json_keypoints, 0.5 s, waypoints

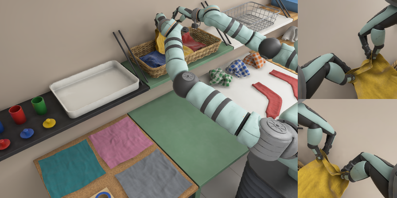R 787 9 494, 62 30 -73, 74 10 67, 0, tips 11 31 105, 19 41 105, 2 40 105. L 787 91 495, 62 -28 -73, -73 12 -67, 0, tips 13 -28 105, 18 -39 104, 2 -38 105. Base. Camera -146 796 1028, 64 -42 -65, -58 -81 -4
{"right": {"points": [713.3, -26.0, 581.5, 780.0, 8.5, 487.4, 794.8, 10.5, 500.7], "thumb": [11.1, 31.1, 105.0], "index": [18.9, 40.6, 105.0], "middle": [2.4, 40.3, 104.6]}, "left": {"points": [712.4, 124.6, 582.5, 779.5, 92.2, 487.9, 794.2, 89.8, 501.2], "thumb": [13.2, -27.7, 104.6], "index": [17.6, -38.9, 104.4], "middle": [2.3, -37.7, 105.4]}, "base": [0.0, 0.0, 0.000]}

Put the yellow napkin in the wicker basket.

{"right": {"points": [723.0, -24.7, 561.0, 789.7, 9.7, 466.8, 804.7, 11.7, 480.3], "thumb": [15.4, 53.7, 95.8], "index": [15.8, 27.6, 99.3], "middle": [3.7, 34.7, 101.6]}, "left": {"points": [722.1, 125.5, 561.3, 789.2, 93.2, 466.6, 803.9, 90.7, 480.0], "thumb": [14.5, -48.0, 97.2], "index": [15.7, -25.8, 98.4], "middle": [3.9, -31.6, 101.9]}, "base": [0.1, 0.0, 0.000]}
